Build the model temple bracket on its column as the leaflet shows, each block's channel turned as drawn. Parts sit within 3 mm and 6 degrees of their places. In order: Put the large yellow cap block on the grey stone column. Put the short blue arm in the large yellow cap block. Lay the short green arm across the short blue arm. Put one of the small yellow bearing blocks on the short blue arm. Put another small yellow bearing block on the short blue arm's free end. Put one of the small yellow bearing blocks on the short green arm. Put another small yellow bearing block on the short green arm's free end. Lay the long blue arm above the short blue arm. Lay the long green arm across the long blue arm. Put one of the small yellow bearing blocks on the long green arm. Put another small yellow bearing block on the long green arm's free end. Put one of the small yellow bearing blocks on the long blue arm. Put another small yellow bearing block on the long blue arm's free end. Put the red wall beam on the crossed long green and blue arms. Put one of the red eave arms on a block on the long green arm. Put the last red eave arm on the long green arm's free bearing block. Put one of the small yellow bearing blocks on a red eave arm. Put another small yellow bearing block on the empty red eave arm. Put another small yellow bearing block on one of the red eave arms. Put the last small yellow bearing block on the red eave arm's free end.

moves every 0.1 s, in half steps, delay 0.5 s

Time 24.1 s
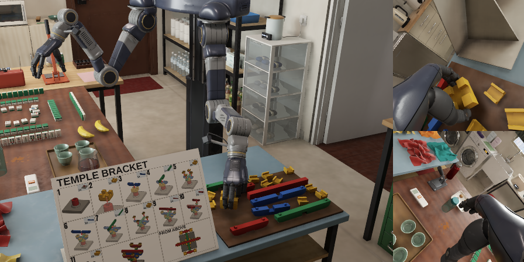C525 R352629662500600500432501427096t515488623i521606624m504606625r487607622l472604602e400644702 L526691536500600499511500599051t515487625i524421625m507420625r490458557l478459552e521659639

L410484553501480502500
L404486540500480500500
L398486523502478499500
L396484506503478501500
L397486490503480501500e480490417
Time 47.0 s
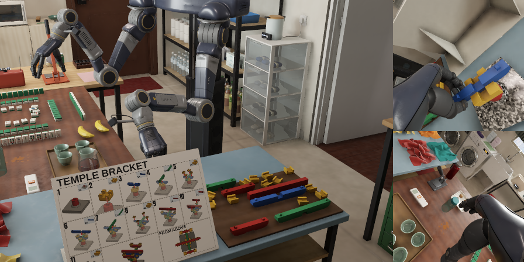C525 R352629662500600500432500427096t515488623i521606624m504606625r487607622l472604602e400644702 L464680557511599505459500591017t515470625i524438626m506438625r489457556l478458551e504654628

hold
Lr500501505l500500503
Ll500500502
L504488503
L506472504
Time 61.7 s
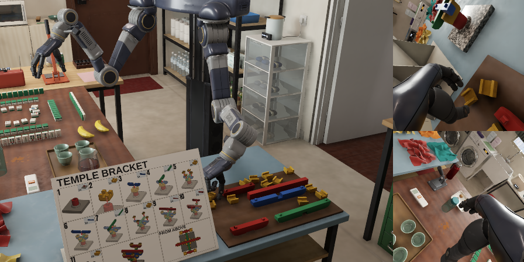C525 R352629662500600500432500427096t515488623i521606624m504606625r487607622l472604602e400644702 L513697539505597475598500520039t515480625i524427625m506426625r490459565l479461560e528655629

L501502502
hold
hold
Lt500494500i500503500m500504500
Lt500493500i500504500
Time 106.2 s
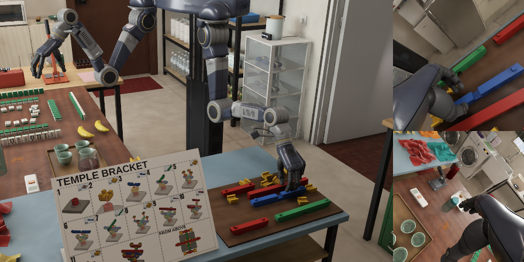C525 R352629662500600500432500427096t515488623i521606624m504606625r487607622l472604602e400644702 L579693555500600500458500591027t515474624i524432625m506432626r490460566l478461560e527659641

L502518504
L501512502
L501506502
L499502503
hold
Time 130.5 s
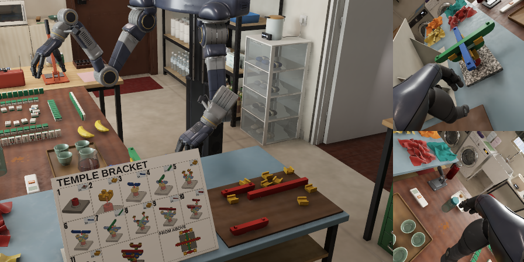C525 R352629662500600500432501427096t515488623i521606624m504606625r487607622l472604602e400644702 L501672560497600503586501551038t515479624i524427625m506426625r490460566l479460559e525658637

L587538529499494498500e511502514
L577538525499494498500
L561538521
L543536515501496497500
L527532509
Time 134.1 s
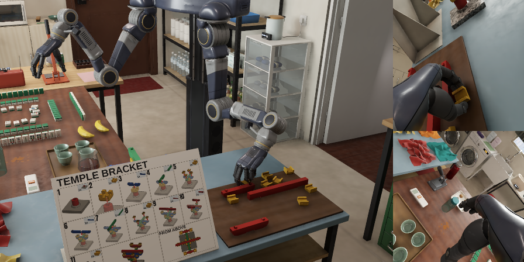C525 R352629662500600500432500427096t515488623i521606624m504606625r487607622l472604602e400644702 L546702574500600500579500561025t515472624i524432625m507432625r490460561l479460555e526661648

L471458485500486500500
L451460477500476500500m499508497r499499499l500499499
L434460470500470500500
L425462465498466501500
L424462461498464501500t501485496r500498499
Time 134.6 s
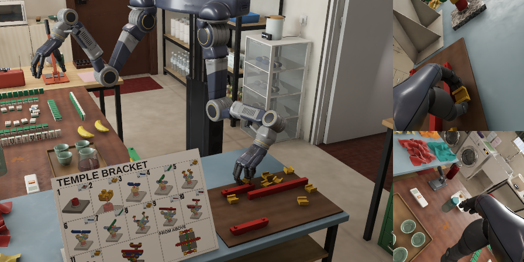C525 R352629662500600500432500427096t515488623i521606624m504606625r487607622l472604602e400644702 L545698574500600500579500562025t515472624i524432625m507432625r490459557l479459552e526661648

L424462461498462501500
L422464462498462501500
L421466461498464501500
L421464461498464501500
L422464462498462501500
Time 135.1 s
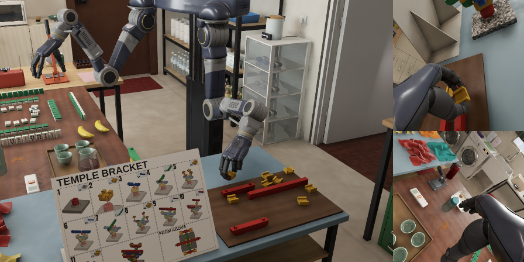C525 R352629662500600500432501427096t515488623i521606624m504606625r487607622l472604602e400644702 L527687564500600500558500581025t515472624i524432625m506432625r490458556l478458551e521662652

L424464461498462501500
L424466461498462501500e498486441
L422466462498462501500
L422464462498462501500
L421464461498464501500
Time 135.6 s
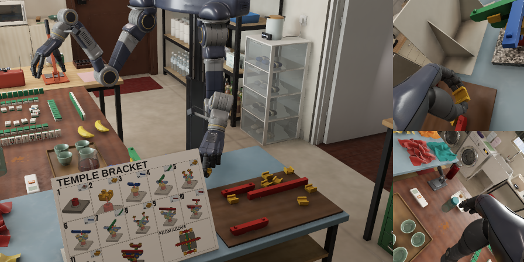C525 R352629662500600500432500427096t515488623i521606624m504606625r487607622l472604602e400644702 L505678553501600499527501596025t515472624i524432625m506432625r490457556l478458551e520661647

L424466461498464501500
L427470464500464500500
L431472467498466501500
L440476472498472501500
L451484477498478501500
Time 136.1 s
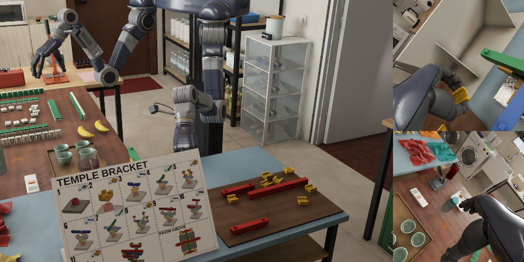C525 R352629662500600500432500427096t515488623i521606624m504606625r487607622l472604602e400644702 L484669542501600498492502600025t515472624i524432625m506432625r490457556l478458551e516656628

L468496484498484501500
L483506493500490500500
L495506498
hold
L501498502498500501500t500485496
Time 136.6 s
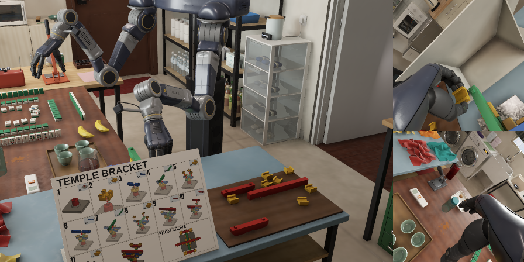C525 R352629662500600500432500427096t515488623i521606624m504606625r487607622l472604602e400644702 L465662532502600497462503593025t515472624i524432625m506432625r490457556l478458551e503645613

L501498502
hold
hold
L501500502501500502500
L501502502503500501500
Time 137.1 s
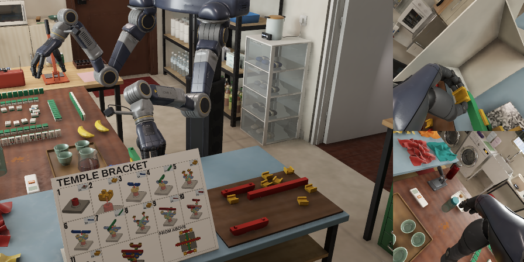C525 R352629662500600500432500427096t515488623i521606624m504606625r487607622l472604602e400644702 L463663531502600497459503591025t515472624i524432625m506432625r490457556l478458551e500643612

L501504502
L501504502
L501506502
L501506502
L502506504
L504504503
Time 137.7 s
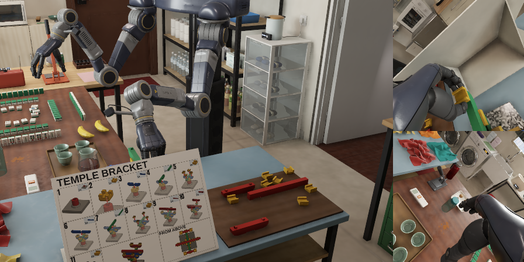C525 R352629662500600500432500427096t515488623i521606624m504606625r487607622l472604602e400644702 L463664531501600498459502591025t514472624i524433625m506432625r490457556l478458551e500643612

hold
hold
hold
Lt500492498i500504499m500504498
Lt500501500i500501500m500501500
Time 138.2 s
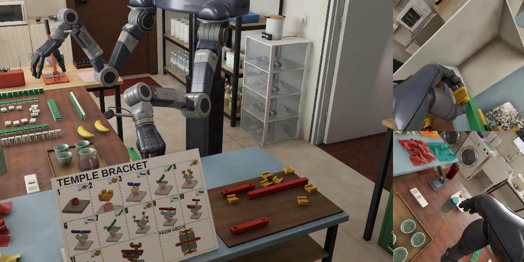C525 R352629662500600500432500427096t515488623i521606624m504606625r487607622l472604602e400644702 L463666531501600498459502591025t514472624i524432625m506432625r490457556l478458551e501643612

Lt500502500i500498500m500499500
Lt500502500i500497500m500497500
Lt500503500i500496500m500496500
Lt500505500i500496500m500495500r500501502l500501502
Lt501504500m500497500r500504504l500502504
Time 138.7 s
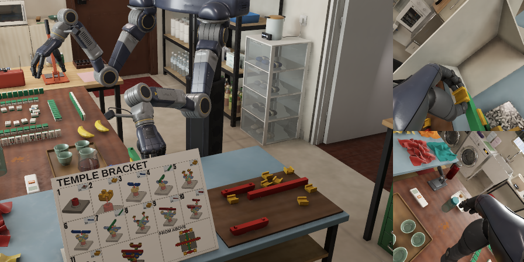C525 R352629662500600500432500427096t515488623i521606624m504606625r487607622l472604602e400644702 L463666531501600498459502591027t514474624i524432625m506432625r490457556l478458551e501643612

Lt501503500r500501505l500501503
Lr500501503l501502503
Lr500499504l501502503
Ll501501503
Lr500499503
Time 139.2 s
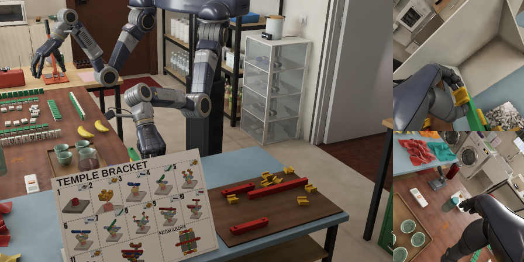C525 R352629662500600500432500427096t515488623i521606624m504606625r487607622l472604602e400644702 L463666531501600498459502591037t514479624i524427625m506426625r490458558l478460553e501643612

Lr500500502l500500501
Ll500500501
Lr500501501l500500501
Lr500501501
hold
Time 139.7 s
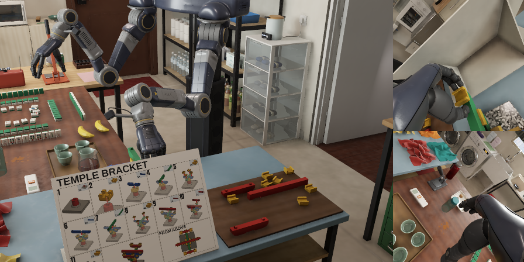C525 R352629662500600500432500427096t515488623i521606624m504606625r487607622l472604602e400644702 L463666531501600498459502591039t515480624i524427625m506426625r490458564l479461558e501643612

L501488502
L502468504
L513458514
L535462532500502500500
L558478547500506500500e538530524
L574496557500506500500e550540540
L583508562502506499500
L587516560502508499500
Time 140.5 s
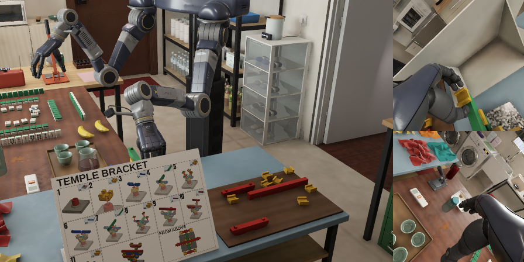C525 R352629662500600500432501427096t515488623i521606624m504606625r487607622l472604602e400644702 L464662531501600498459502591039t515480624i524427625m506426625r490460566l479462559e501643611

L590522557502508499500
L592526551500508500500
L592528544500508500500
L595528541502508499500
L597528535502508499500
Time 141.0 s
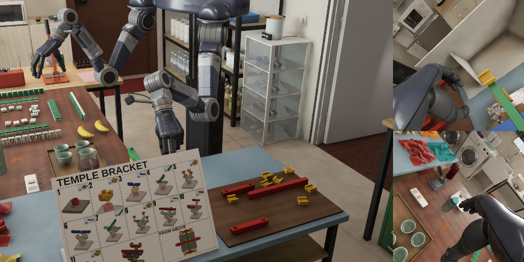C525 R352629662500600500432500427096t515488623i521606624m504606625r487607622l472604602e400644702 L481659545501600498464502593039t515480624i524427625m506426625r490460566l479462559e513654625

L598530528501508502500
L600530523501508502500
L602528517500508500500
L603528510499508498500
L602530504500508500500
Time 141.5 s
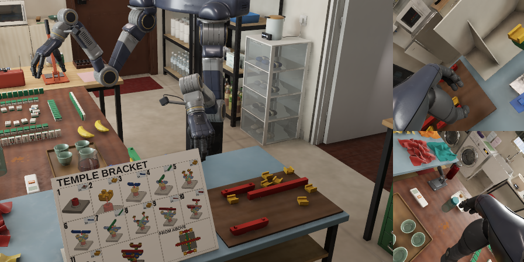C525 R352629662500600500432501427096t515488623i521606624m504606625r487607622l472604602e400644702 L507667558501600499472502596039t515480624i524427625m506426625r490460566l479462559e519661647

L601530498500508500500
L603528492500508500500
L602528486500508500500
L601528480500506500500
L599528474499506498500
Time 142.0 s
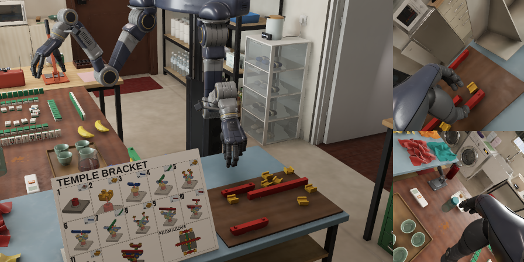C525 R352629662500600500432500427096t515488623i521606624m504606625r487607622l472604602e400644702 L534675563500600499479501598039t515480624i524427625m506426625r490460566l479462559e519662655

L599526470499508498500e547484450
L593526468500508500500e553480450
L588524466500506500500e552476451
L576524468499506498500
L562520472499504498500
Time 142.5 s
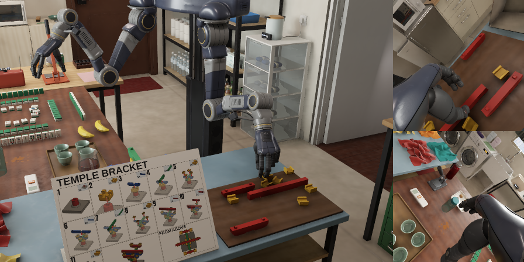C525 R352629662500600500432500427096t515488623i521606624m504606625r487607622l472604602e400644702 L562683559500600500486500599039t515480624i524427625m506426625r490460566l479462559e525660644

L547518477499502498500
L532516482499502498500
L518510491
L508504498
hold
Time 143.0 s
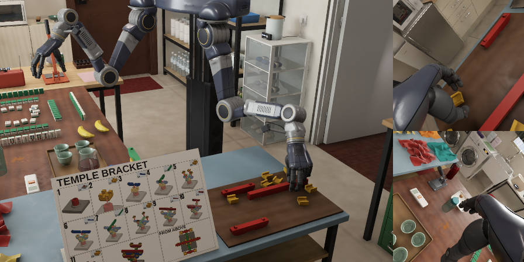C525 R352629662500600500432500427096t515488623i521606624m504606625r487607622l472604602e400644702 L586691550499600500493500600039t515480624i524427625m506426625r490460566l479461559e539654631

hold
hold
hold
hold
L499496503
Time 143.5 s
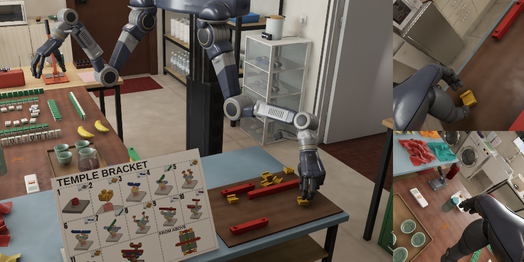C525 R352629662500600500432500427096t515488623i521606624m504606625r487607622l472604602e400644702 L592694546500600500494500600039t515480624i524427625m506426625r490460566l479461559e542651628

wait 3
L499508503
L499518503
L499522503
L501522502
L501520502
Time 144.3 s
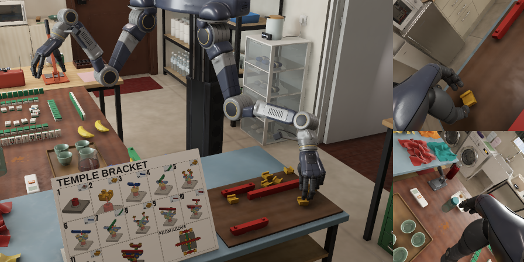C525 R352629662500600500432500427096t515488623i521606624m504606625r487607622l472604602e400644702 L592694546500600500494500600039t515480624i524427625m506426625r490460566l479461559e542651628

L501516502
L499510503
L499506503
hold
hold
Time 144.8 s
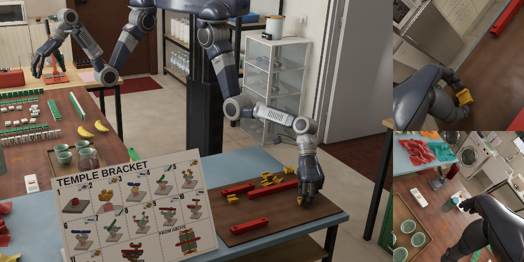C525 R352629662500600500432500427096t515488623i521606624m504606625r487607622l472604602e400644702 L592700546500600500494500600039t515480624i524427625m506426625r490460566l479461559e542651629

Lt500496500i500504500m500504500
Lt500495500i500505500m500505500
Li500505500m500505500
Lt500496500i500505500m500505500
Lt500496500i500505500m500505500
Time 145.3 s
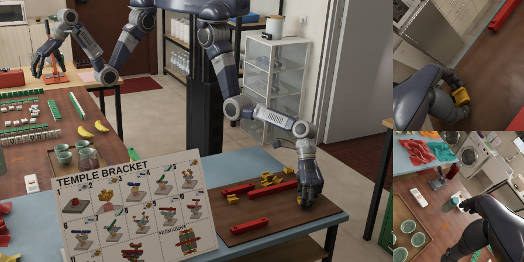C525 R352629662500600500432500427096t515488623i521606624m504606625r487607622l472604602e400644702 L592702546500600500494500600039t515480624i524427625m506426625r490460566l479461559e542651629

Lt500501500i500501500m500502500
Lt501495499i499502499m500502499
Lt501488497i499504499m500504498r500500497l501499498
Lt502483495i499507498m500506497
Lt501484496r500500497l501499497
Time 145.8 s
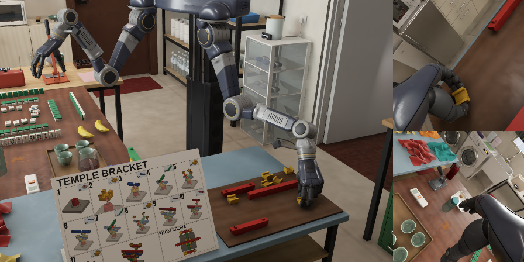C525 R352629662500600500432500427096t515488623i521606624m504606625r487607622l472604602e400644702 L592702546500600500494500600028t515476625i524433626m506433626r490460566l479461559e542651629

Li499509498m499508498r500500497
Ll500500498
Lr500500497l500500498
L499494503i499508498l500500498
L495480504m500507497r500499497l500499498
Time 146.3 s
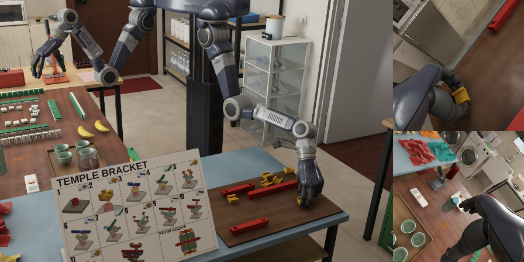C525 R352629662500600500432500427096t515488623i521606624m504606625r487607622l472604602e400644702 L592702546500600500494500600025t515473624i524433625m507433625r490460562l479460556e542651629

L487464506
L464458509500498500500r500499498l500499498
L438460514501496502500
L417462518500494500500r499499498
L406462521500494500500
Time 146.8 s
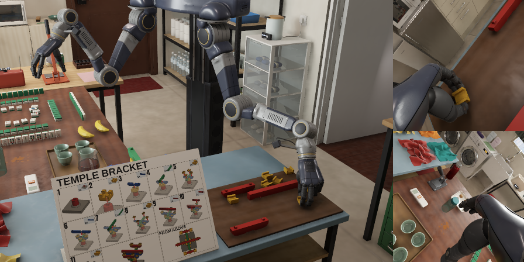C525 R352629662500600500432500427096t515488623i521606624m504606625r487607622l472604602e400644702 L592700546500600500494500600025t515474624i523434625m506434626r490459559l479460553e541652629

L400464522501494502500
L400464522501492502500
L400464522500492500500
L400466522500494500500
L398466523501494502500
